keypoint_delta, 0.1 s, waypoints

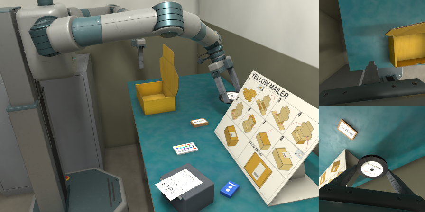R 304 489 1089, 35 89 -27, 62 -1 78, 113. L -128 468 1514, 0 100 -1, 25 -1 -97, 0. Base. Camera 612, -2 44 90, 100 5 0

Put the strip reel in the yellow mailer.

R388499454522499510485502510 L500500499501501502501501502 B500500500
